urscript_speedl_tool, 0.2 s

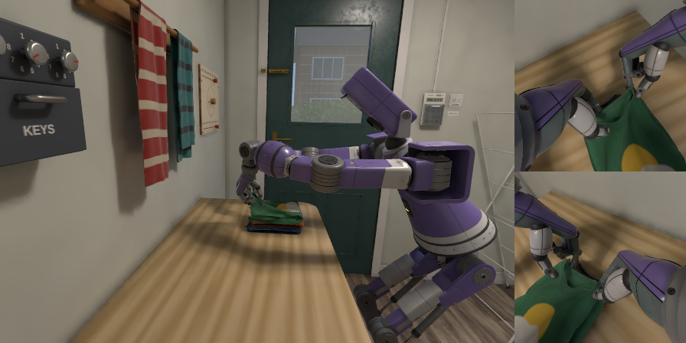R -8 357 1118, 54 74 -40, -84 42 -34, 0, tips 15 37 125, 17 51 126, 6 45 63, -10 43 56. L 2 345 1027, 55 82 16, 84 -54 -12, 15, tips 15 -26 124, 15 -67 125, 7 -43 74, -10 -41 66. Base. Camera 449, 0 21 98, 100 -2 0

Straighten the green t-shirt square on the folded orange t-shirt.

speedl(in_tool([0.000, 0.000, 0.000, 0.00, 0.00, 0.00]), a=5) # right
rq_move(255) # right
set_thumb([0.000, 0.000, 0.000]) # right
set_index([0.000, 0.000, 0.000]) # right
set_middle([0.000, 0.000, 0.000]) # right
set_ring([0.000, 0.000, 0.000]) # right
speedl(in_tool([-0.027, 0.004, -0.005, 0.02, 0.01, 0.10]), a=5) # left
rq_move(216) # left
set_thumb([0.000, 0.000, 0.000]) # left
set_index([0.000, 0.000, 0.000]) # left
set_middle([0.000, 0.000, 0.000]) # left
set_ring([0.000, 0.000, 0.000]) # left
set_base([0.000, 0.000, 0.00])
